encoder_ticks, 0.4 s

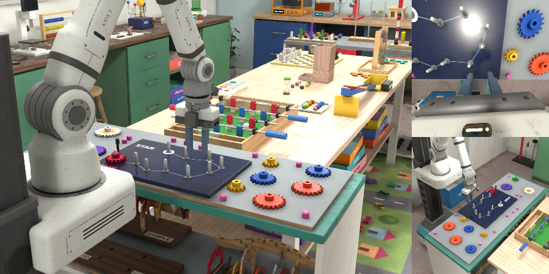R joints 13 27 127 1 25 -19, 460 -91 122, 0 1 -100, 8 -100 -1, 33. Torso joints 535. Base. Camera -703 -770 637, 82 46 -34, 49 -87 0
2198,2358,3497,2064,2336,1830,33,535,0,0,2048

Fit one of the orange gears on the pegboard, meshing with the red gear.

2352,2394,3421,2048,2375,1729,33,535,0,0,2048
